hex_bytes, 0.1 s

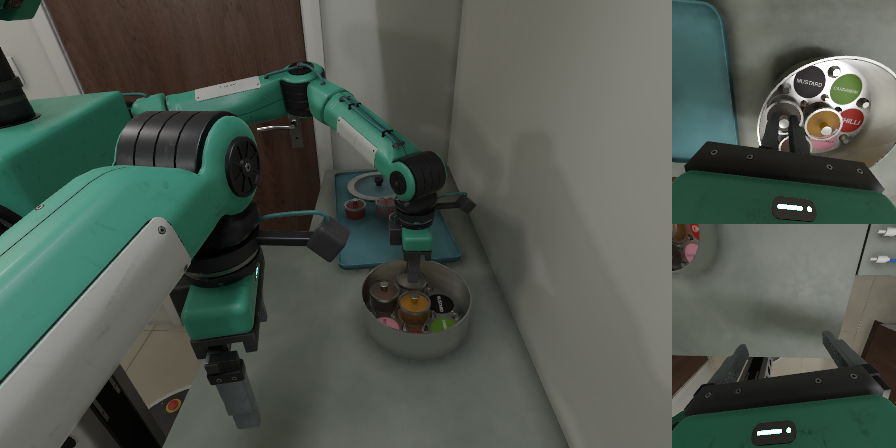R -107 300 233, 0 100 0, 12 0 -99, 110. L 114 470 544, 0 100 1, -8 1 -100, 14. Base. Camera 1376, -4 54 84, 100 8 0

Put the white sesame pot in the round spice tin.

800800800800800800000800800800800800800B6C800800800
